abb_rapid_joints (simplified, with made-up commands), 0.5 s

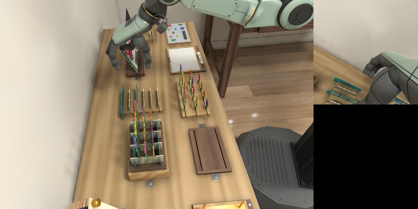R joints -13 30 78 -3 -71 5, 759 161 208, 1 0 -100, 99 13 1, 80, tips 20 3 149, 31 101 150, 8 104 150, -14 49 80. Torso joints 785. Base. Camera 532 702 658, 18 -63 -75, -98 -21 -6
MoveAbsJ [-12.6,29.7,78.4,-3.3,-70.6,5.2], v10, fine, tool0;
g_MoveTo 79.9;
Set_thumb [19.7,3.1,149.0];
Set_index [30.8,100.6,150.1];
Set_middle [8.1,103.6,149.8];
Set_ring [-13.5,48.5,79.8];
Set_torso [785.4];
Set_base [0.0,0.0,0.0];

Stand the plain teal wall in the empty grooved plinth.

MoveAbsJ [-11.3,36.0,52.6,2.0,-49.1,-2.7], v300, fine, tool0;
g_MoveTo 42.0;
Set_thumb [19.7,21.8,148.8];
Set_index [30.8,78.9,150.1];
Set_middle [8.1,81.9,149.9];
Set_ring [-13.7,48.8,79.5];
Set_base [-0.1,0.0,0.0];
